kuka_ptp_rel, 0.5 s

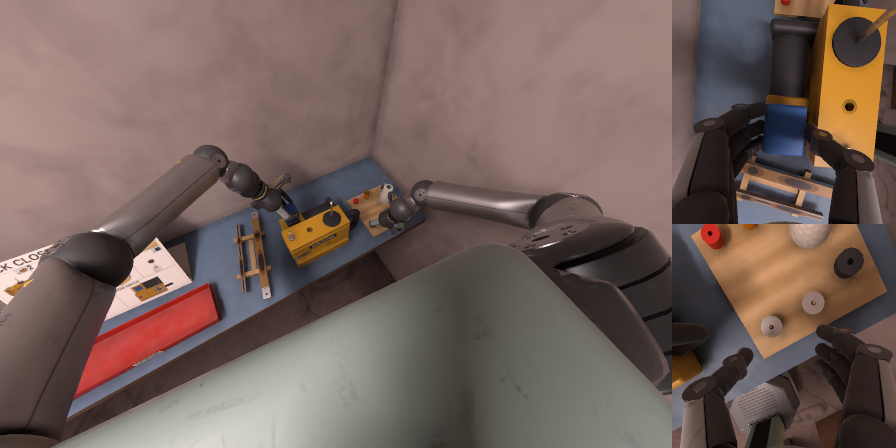R joints 18 62 -51 98 -44 -40 -154, 464 -403 68, 31 -11 -95, -34 -94 0, 72, tips 0 -46 145, 23 44 147, 0 44 147, -23 44 147. L joints 66 10 -77 62 -65 -10 139, 601 -63 195, 5 -40 -92, -99 -11 -1, 39, tips 0 29 144, 23 -27 147, 0 -27 147, -23 -27 147. Torso joints 931. Base. Camera 118 -31 842, 47 -22 -85, -41 -91 0

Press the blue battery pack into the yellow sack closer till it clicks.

R: PTP_REL {A1 0.05, A2 -0.07, A3 0.00, A4 -0.08, A5 -0.06, A6 0.00, A7 -0.02}
R: GRIP(72.2)
L: PTP_REL {A1 -0.88, A2 -0.38, A3 -0.60, A4 -0.70, A5 1.45, A6 -0.73, A7 -0.96}
L: GRIP(24.2)
